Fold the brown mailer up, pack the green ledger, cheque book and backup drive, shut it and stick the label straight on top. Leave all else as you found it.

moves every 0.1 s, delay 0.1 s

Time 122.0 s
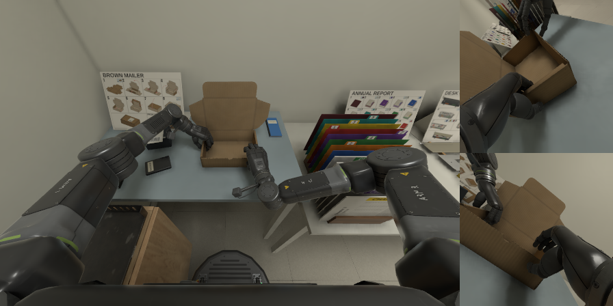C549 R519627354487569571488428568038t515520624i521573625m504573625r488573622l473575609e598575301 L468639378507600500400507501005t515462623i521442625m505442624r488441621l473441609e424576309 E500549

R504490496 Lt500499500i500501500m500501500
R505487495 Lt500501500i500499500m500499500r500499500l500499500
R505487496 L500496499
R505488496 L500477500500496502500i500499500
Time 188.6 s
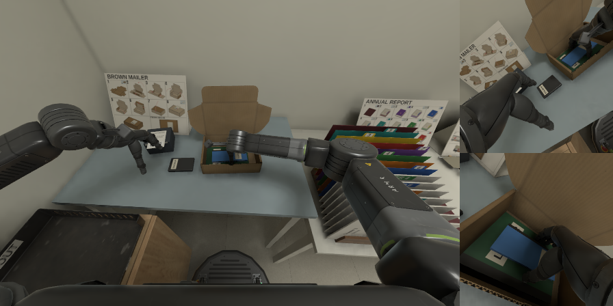C549 R502638367500600502495498600086t515496625i521597626m504597625r488598621l473594607e576577310 L434598330513599491485493401096t520509624i521398625m504392625r487389620l470392600e367562257 E500549

R501486499 L503503503501499501500l501503502
R501470499 L506508509501498502500m500501500r500501500l501503502
R501456499 L508512512501497502500
R502450499t500501500i500499500m500499500r500498500l499503499e505474505 L508512513502497502500
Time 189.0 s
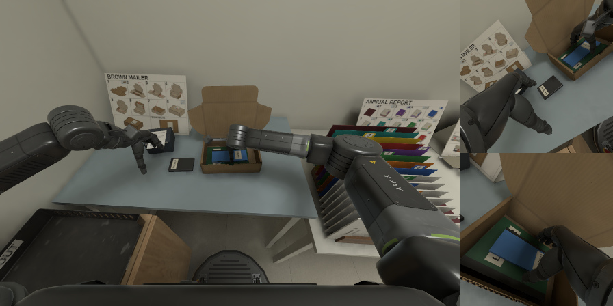C549 R502632367500600502495498600086t515496625i521597626m504597625r488598621l473594607e577574311 L435600332511599492486494401096t515512623i520398625m504394625r488393621l471395602e368564259 E500549

R513456493t500503500e515476501 L507512512502497502500
R527468485499499501500t500501500i500500499l499501500e529483494 L507512511502497502500t500498501i501498499m500501500r500501500l500501501
R539479478498498502500t500502500i500499500m500499500r500498500e542490486 L508512512502497502500t500499500i501497499
R545484475497498503500t500510501i500495501m500496500r500497500l500498501e549493479 L509511512502497502500
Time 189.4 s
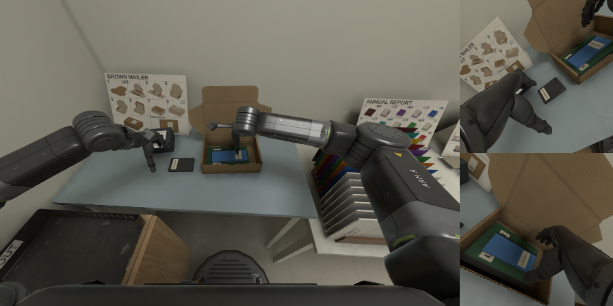C549 R509614363499600501494498600083t515498625i521596625m504596625r488596621l472596606e584565310 L438606338509599495491496400096t515512623i521399626m504395625r488394621l472396603e371568264 E500549

R547487474497498503500t500503500i500496500e548495475 L508511512502497502500
R546488474498498503500t500506500i500495500m500498500r500496500l500497501e547493471 L507511512502497503500t500499500i500497499m500501500r500501500
R545488474498498503500t500497499i500502499m500499500r500498500l500499500 L506512512t500500501i500497499m499500500r500500501
R546487474497497503500t500501499i500498500m500496500r500496500l500497501 L506512512501498502500m499500500
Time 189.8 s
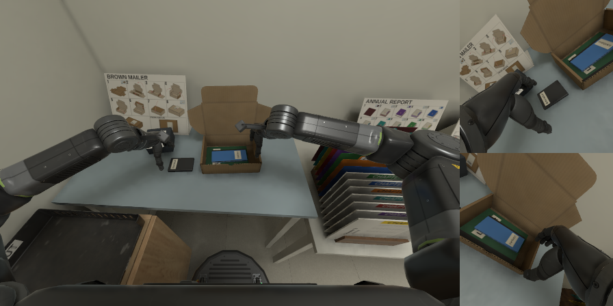C549 R527609352494600499492501600073t515504625i521591626m504593625r488592621l472593608e604562300 L440612344506600498496498400096t515511623i521398625m504395625r488395621l472397603e374573270 E500549

R546487474497497502500t500504500i500496500m500497500 L507512512502497502500m500499500
R547487474497498502500t500501500i500499500m500499500l500497501 L507512512502497502500m501501500r500501500
R547487474497498503500t500502500i500499500m500499500r500498500 L507513512502497502500m501500500
R545488474498498503500t500508500i500497500m500497500r500497500l500497501 L507512512502497502500
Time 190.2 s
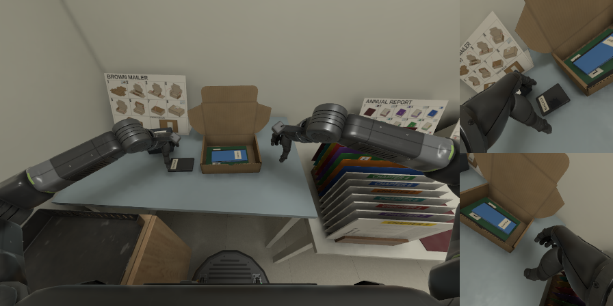C549 R547603342491599495488504599069t515506625i521589625m504590625r488589621l472591608e622559283 L443617350503600500499500400096t515511623i521397625m504395625r488395622l472397603e378577275 E500549

R545487474498498503500t500503500m500496500 L506512513502497502500
R544487475497498502500t500507500i500496500 L506511512502497502500r500499500
R530491483498498501500t499498500i500499500m500498500 L504507508501498502500
R512496493
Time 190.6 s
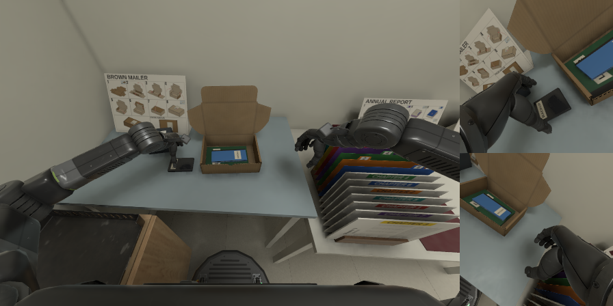C549 R565599332487599492485507599060t516511625i521585625m504586625r488587621l472588609e633555262 L445623355500600502504502400096t515511623i521397625m504395625r488395622l472397603e383581280 E500549

hold
Rt500498500 L499500500
hold
hold
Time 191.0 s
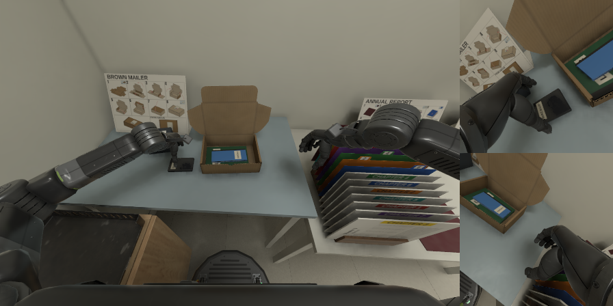C549 R566598331487599491484507599062t515508625i521585625m504586625r488587621l472588609e635555258 L445623356500600502504502400096t515511623i521397625m504395625r488394622l472397603e384582280 E500549

hold
R499499499 L499499500
hold
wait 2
L499518499t500498500i499500500m500502500r500502500l500501501
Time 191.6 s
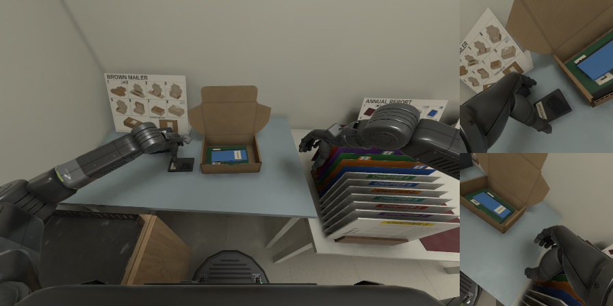C549 R566598331487599491484507599062t515508625i521585625m504586625r488587621l472588609e635555258 L445623356500600502504502400096t515511623i521397625m504395625r488394622l472397603e384582281 E500549

L499535499501499500500t500498501i500501500l500501500
L500541498500499500500r500502500l500501501
L500533499e503510496
L499525499
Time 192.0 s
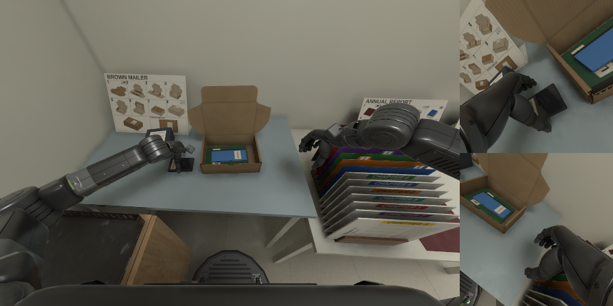C549 R566598331487599491484507599062t515508625i521585625m504586625r488587621l472588609e635555258 L445636356500600502505502400096t515509624i521398625m504397625r488397622l472399604e385586279 E500549

L499519499
L500510499
hold
hold
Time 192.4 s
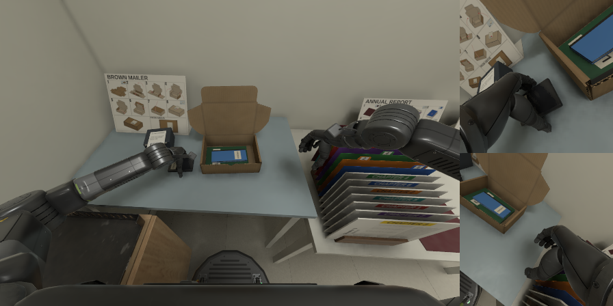C549 R566598331487599491484507599062t515508625i521585625m504586625r488587621l472588609e635555258 L445643356500600502505502400096t515509624i521398625m504397625r488397622l472398604e386589278 E500549

Lt500497501i500502501m500501500r500503500l501502501
Lt500491502i500505501m500502500
Lt500484503i500509502m500505501r500505500l500504502
L499500500t501473503i499513502m500507501
Lt501470502i499513502m500508501r500504500l500503502
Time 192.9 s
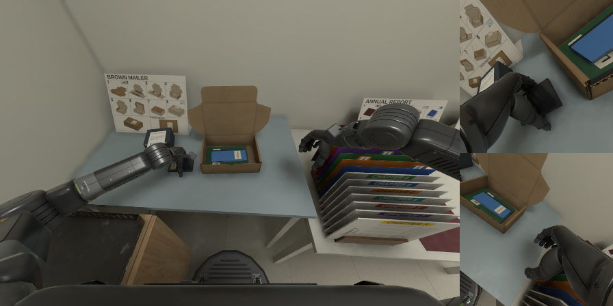C549 R566598331487599491484507599062t515508625i521585625m504586625r488587621l472588609e635555258 L445643356500600502505502400089t515505625i521403626m504399625r488400622l472400605e386589278 E500549

Lt501474500i500511501m500506500
Lt501480499i500509500r500503500l500502501
Li500510500l500501501
Lt502480499i499511500m500502500
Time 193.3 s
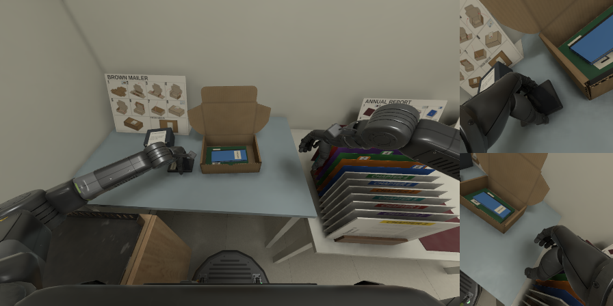C549 R566598331487599491484507599062t515508625i521585625m504586625r488587621l472588609e635555258 L445642356500600501505501400072t514494627i521408627m504406626r488404622l472404607e386589279 E500549

Lt502477499i499513500m500504500r500503500l500502501
Lt502476498
Li500513500
Lm500504500r500503500
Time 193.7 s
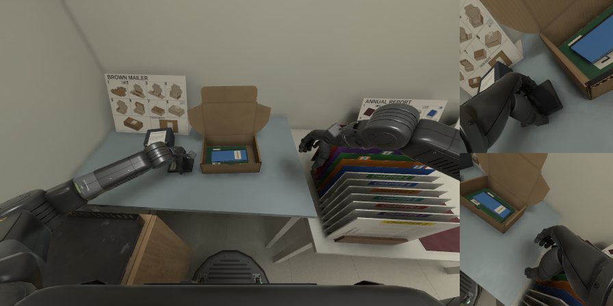C549 R566598331487599491484507599062t515508625i521585625m504586625r488587621l472588609e635555258 L445642356500600501505501400072t515495626i520409627m504407626r488406622l472406608e386589279 E500549

Lt502475498i500514500l500501501
Lm500505500r500503500
Lt501474497m500505499r500503500l500501501
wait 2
Lt502472497i500515499m500506500r500503500l500502501
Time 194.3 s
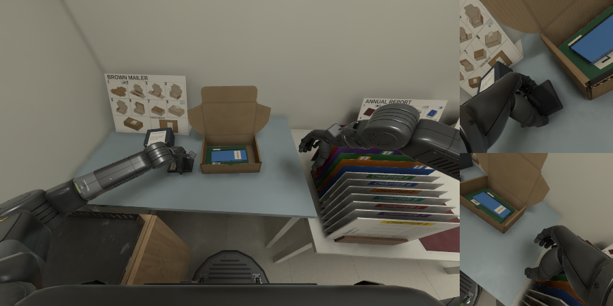C549 R566598331487599491484507599062t515508625i521585625m504586625r488587621l472588609e635555258 L445643356500600501505501400071t515495625i521410626m504408625r488407622l472409609e386589278 E500549

hold
hold
L499490500
L499477500
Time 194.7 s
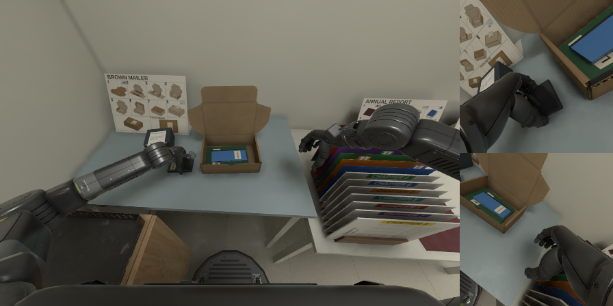C549 R566598331487599491484507599062t515508625i521585625m504586625r488587621l472588609e635555258 L445643356500600502505502400071t515495625i521410626m504409625r488408621l472410609e386589278 E500549

L500460501t501472497i500517500m500507500r500504500
L502450499
L513448499
L527453501e514488525
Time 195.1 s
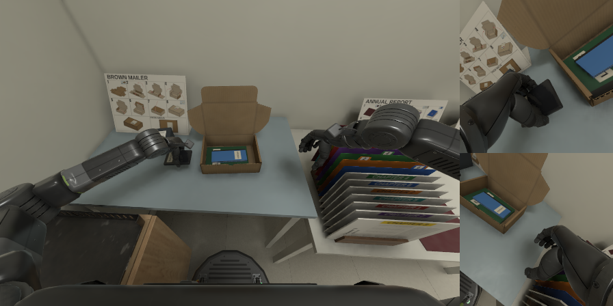C549 R566598331487599491484507599062t515508625i521585625m504586625r488587621l472588609e635555258 L445626356500600503505503400071t515495625i521410626m504408626r488408621l472410609e385584280 E500549

L544466507e529494535
L555479512e542500539
L561491514e549504538
L558499514e549504532
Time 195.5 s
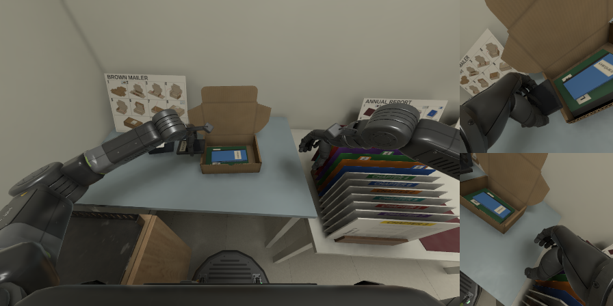C549 R566598331488599491484507599062t515508625i521585625m504586625r488587621l472588609e635555258 L462614359500600502505502400071t515495625i521410626m504408626r488408621l472410609e396582293 E500549

L555503511t499472497
L552502509
L552503508
L549506508
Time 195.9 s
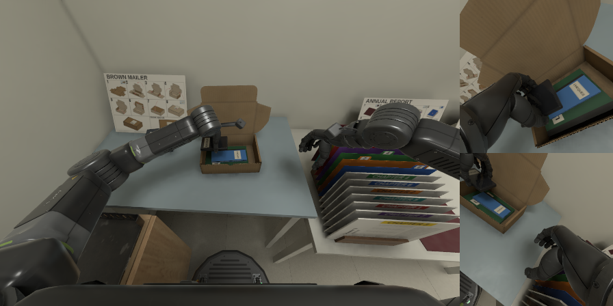C549 R566598331487599491484507599062t515508625i521585625m504586625r488587621l472588609e634554258 L488615364499600502505502400071t515494625i521410626m504408626r488408621l472410609e416583304 E500549

L535517505
L520529502e518510499
R498499499 L506535500e507513495
L500533500e502513494
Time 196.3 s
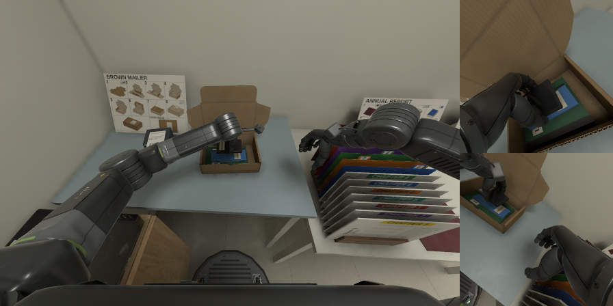C549 R566598331487599491484507599062t515508625i521585625m504586625r488587621l472588609e634555258 L501624367499600502505502400071t514494625i521410626m504408626r488407621l472410609e430586307 E500549

L499528499
L499520499t500476498i499514500m500506499r500503500
L500510498t500482499i499510500m500504499r500502500
Lt500488500i500507500m500503500
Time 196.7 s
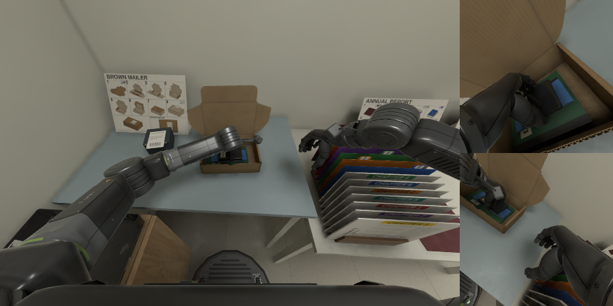C549 R566598331487599491484507599062t515508625i521585625m504586625r488587621l472588609e634555258 L502634367500600502505502400071t514495625i521410626m504408625r488407621l472410609e432590305 E500549

L499499499t500496500i500502500m500501500r500501500
Lt500501500i501500500m500500501r500499500
Li500499500m500499500l500499499
Lt500501500i500498500m500498500r500498500l500498499
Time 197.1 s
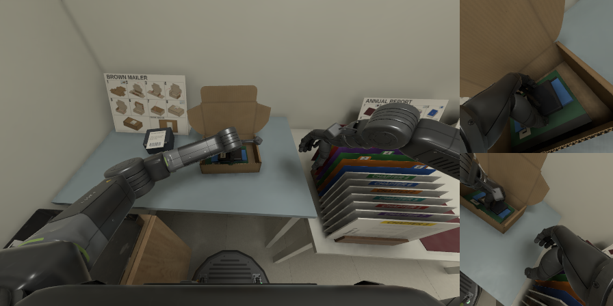C549 R566598331487599491484507599062t515508625i521585625m504586625r488587621l472588609e634555258 L502635367499600502505502400074t514497625i521408625m504407626r488407621l472410609e432591305 E500549

Lt500501500i500498500m500497500r500497500l500496499
Lt500502500i500498500l500499500
Lm500499500l500499500
Lt500503500i500498500m500499500r500498500l500496498
Lt500507500i500494500m500495500r500495500l500492496
hold
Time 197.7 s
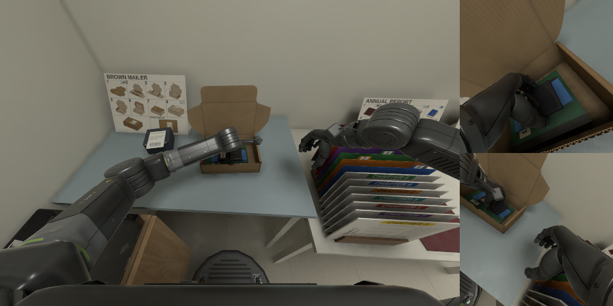C549 R566598331487599491484507599062t515508625i521585625m504586625r488587621l472588609e634555258 L502635367500600502505502400079t514499625i521406626m504405626r488404621l472408608e432591305 E500549

Lt501505500
hold
hold
hold
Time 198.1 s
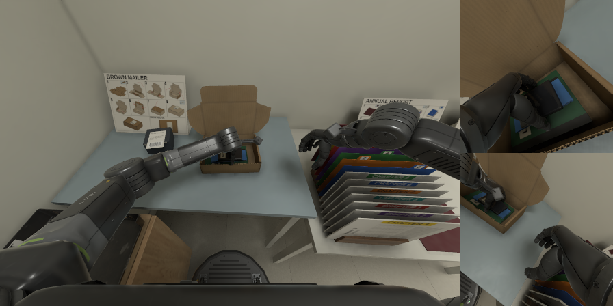C549 R566598331487599491484507599062t515508625i521585625m504586625r488587621l472588609e634555258 L502635367499600502505502400092t515507625i521400625m504400626r488399621l473403606e432591305 E500549

hold
hold
L498498499
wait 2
L499499499
hold
R498498500r499498500l500499500 L499497499
R494493507501502501500t500505500i500498500m500499500 L499483499
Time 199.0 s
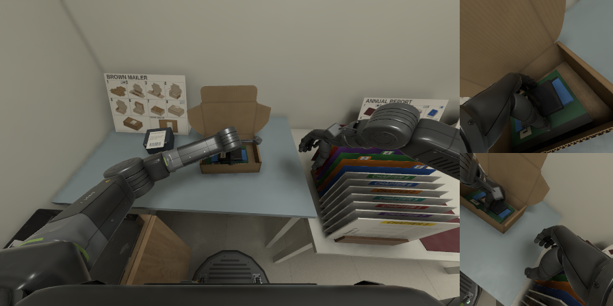C549 R566598331487599491484507599062t515508625i521585625m504586625r488587621l472588609e634555258 L501635367499600502505502400092t515507625i521400625m504400626r488399621l473403606e431591305 E500549

R489489515502503502500t500502500m500498500r500498500l500498500e494497517 L499467499
R487486520502503502500t500504500i500498500r500498500 L499453499
R486486520502503502500t501510499i500494500m500496500r500497500l500498500 L497451499t500499500i500503500m500502500r500503500l500499499
R487487519502503502500t500501500i500499500m500499500l500498500 L491459500501500498500t500498501i500502501m500501500e493481507
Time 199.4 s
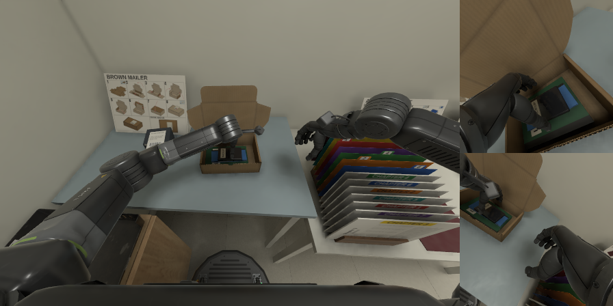C549 R562595337485599493487505599058t515511625i521584625m504584625r487584621l472586609e632554264 L501624367500600502505503400092t515507625i521400625m504400626r488399621l473403606e431587307 E500549

R487486519502504502500t500506500i500496500m500497500r500497500l500497500 L485471501501499497500t500490502i500505501m500503500r500505500l499500500
R486486519502504502500t499497500i500499500 L480477501501498496500t500497500i500503500m500504500l499499500
R486486519502503502500t500499500i500498500m500497500r500498500 L479479501501498496500t500497499i500502499m500504500r500505500l499501500
R487486520503503502500l500499500 L479478502501499496500t500498498i500501499m500505500
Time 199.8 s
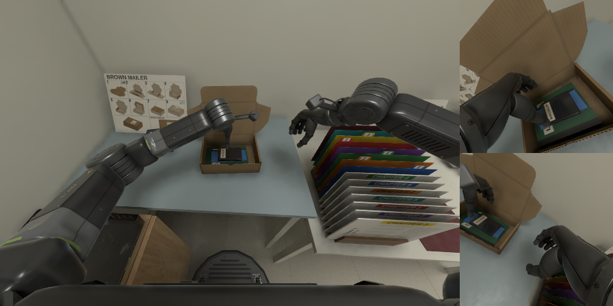C549 R556589346481598497493502600050t515516624i521580626m504581625r487581621l472583609e628554272 L495609367504600504507504400081t515500626i521405626m504403626r488404621l473405607e426581308 E500549

R487486520503503502500t500501500i500498500m500498500r500498500l500498500 L480478501501499496500t500500499i500503500m500505500r500506500l500503501
R487487519502503502500t500504500i500498500m500499500 L480478501501498496500t500498500i500504500m500505500
R487487519502503502500t500502500i500498500m500498500r500498500 L480478501501498496500t500496500i500504500m500505500r500505500l500504502
R487486519503504502500t500504500i500498500r500498500l500498500 L479478502501499496500t500496500i500503500m500505500
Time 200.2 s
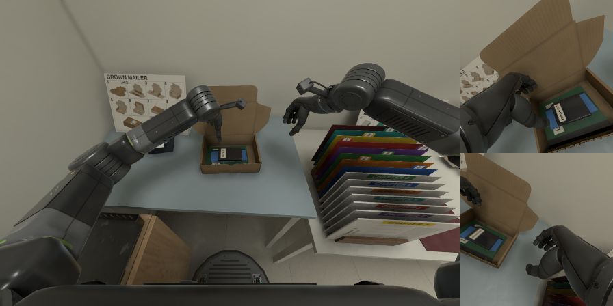C549 R551584355478598500497499600047t515517624i521578626m504579625r487579621l472581609e624553280 L487600368510599506509505401075t515499625i521408626m504409626r488410621l472408608e418579307 E500549

R486486519503504502500t500509499i500494500m500497500r500497500l500497500 L479478501502499496500t500495500i500504500m500505500r500505500l500505501
R486486519502503502500t500501500i500499500m500499500 L480478501502498496500i500504500m500505500
R487486519502503502500t500505499i500496499m500497499r500497500l500497500e485493517 L480478501501498497500t500497500m500505500r500505500l500504500
R487487519502503502500t500497500i500501500m500498500 L480478501501498497500t500497500i500504500m500504500r500504500l500503500
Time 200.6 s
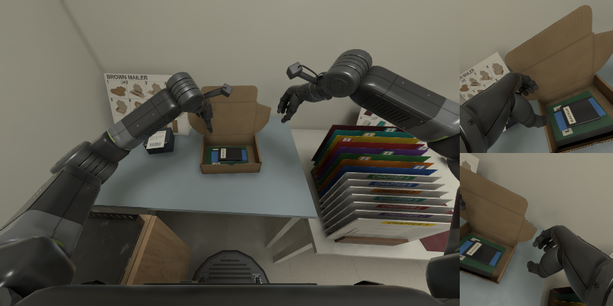C549 R546579364475597504502496600039t515521624i521574626m504577625r487576621l472578609e618552288 L480591369515598509512507401065t515494625i521413626m504415626r488415621l472414609e412577305 E500549

R487487519503503502500t500499500i500499500m500498500r500498500 L480478502501498496500t500494500i500504500m500505500r500505500l500504500
R487488519503504502500t500501500i500499500m500501500l500499500 L480480501501499496500t500497500i500504500l500504500
R488486520502504502500t500507499i500496499m500499500 L480478501501499496500t500495500i500504500m500505500r500505500l500504500
R491492521501503503500t500501500i500499500m500499500 L480478501501498496500i500505500m500504500l500504500
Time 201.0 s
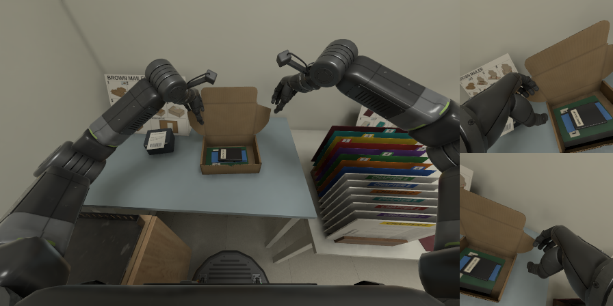C549 R541574373473596509507493599037t515522624i521573625m504575625r487574621l472576609e612551294 L472583370520597510514507401055t515489625i521417626m504421626r488420621l472419609e406574303 E500549

R496498523500502503500t500504500i500498500m500498500r500499500l500499500 L480478501501498496500t500494500i500505500m500506500r500505500l500504500
R499501525500502504500t500497501i500502501m500501501 L480478501502499496500i500505500r500504500l500504500
R499501526500502504500t500497500i500501500m500499500 L482480504501499496500t500496500i500506500l500503500
R499502526499502504500t500496500 L486489521500497495500t499496500e498493502
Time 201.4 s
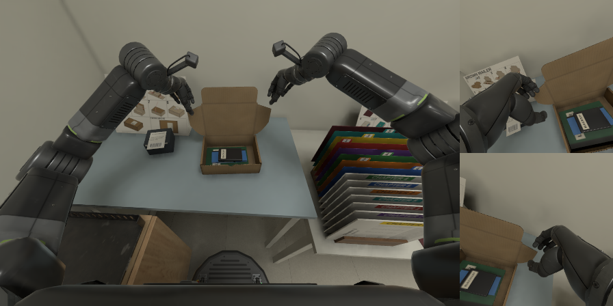C549 R539574383468594509511494599034t515524624i521572625m504574625r487573621l472575609e606551299 L464575372526596513517508402044t516484625i521423626m504427626r488426621l472424609e401571300 E500549

R499502526499502504500t500498500e485500510 L491499539499496493500t500496499m500501499
R500503527499502504500e484499510 L495505550499496492500t500489498i500505499m500503499
R501501525500502504500e484497511 L497504549499497492500t500498500i500501500m499500500
R501502514500502502500e489503507 L498505531i500499500
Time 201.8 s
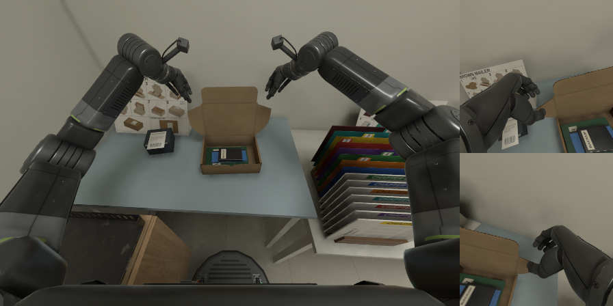C549 R538574393464593508513496599037t515521624i521573625m504573625r487573621l472575609e600551304 L461573385533593512522505403035t515479624i521428625m504428625r488426621l472425609e404569303 E500549

R500499503e496502502
Li500499500m500499500
L500500497501499500500
R500499499 L500500499
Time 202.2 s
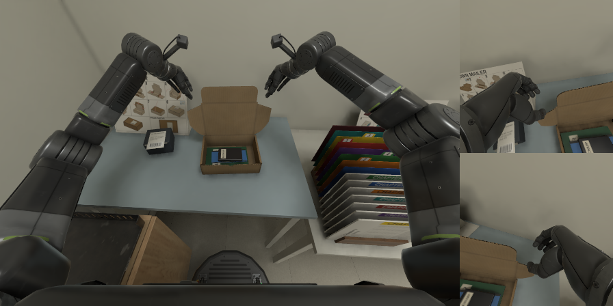C549 R538575397462592509515497599037t515521624i521573625m504573625r487573621l472575609e597551305 L460574393537592512523504403036t515479625i521427625m504427625r488426621l472425609e408568305 E500549

hold
R500499500
hold
L501498498
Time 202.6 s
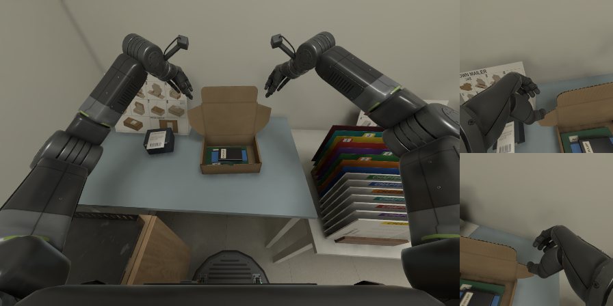C549 R538575397462592509515497599037t515521624i521573625m504573625r487573621l472575609e597551305 L460575393537592513524504403037t515479625i521427625m504427625r488426621l472425609e408568305 E500549

hold
R500498498
hold
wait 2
R495513496500501500500 L506513498500499500500
